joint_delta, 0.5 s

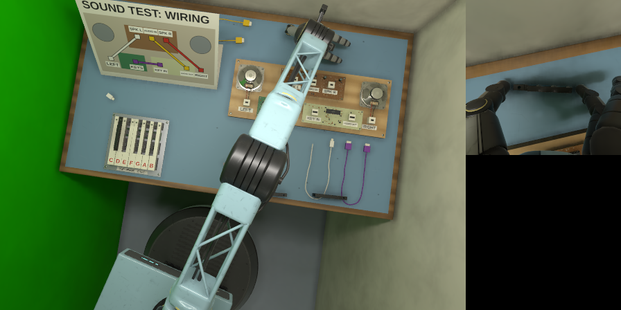R joints 1 66 -2 56 6 33 84, 1059 -36 26, 41 1 -91, 0 -100 -1, 130, tips 0 -78 176, 30 124 157, 0 75 178, -30 124 157. Torso joints 540. Base. Camera 500 14 1205, 6 3 -100, 39 -92 -1

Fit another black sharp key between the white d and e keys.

R500500500500500500500488t500502500i500500501m500494500r500500500 B500500500
